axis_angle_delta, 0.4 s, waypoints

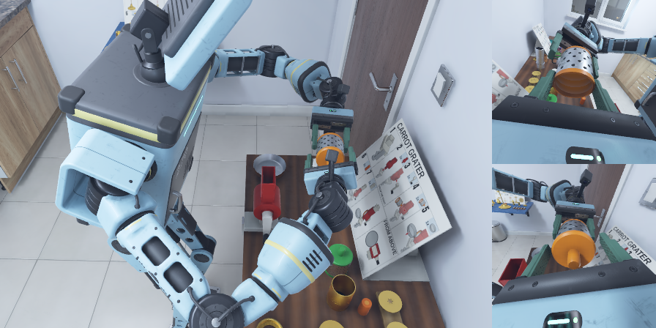R 476 3 1165, 1 98 -18, 94 6 35, 92. L 476 53 1156, 0 -99 -14, -100 0 -2, 69. Base. Camera 385 -692 1798, -13 70 -70, 98 18 0

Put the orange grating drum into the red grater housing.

right position: 0.2 -8.4 1.2; rotation: -1.00 0.04 -0.05 3.4
left position: -0.4 0.7 -0.3; rotation: 0.19 0.98 0.03 0.5; gripper: 5.9
base: 0.0 0.0 0.0
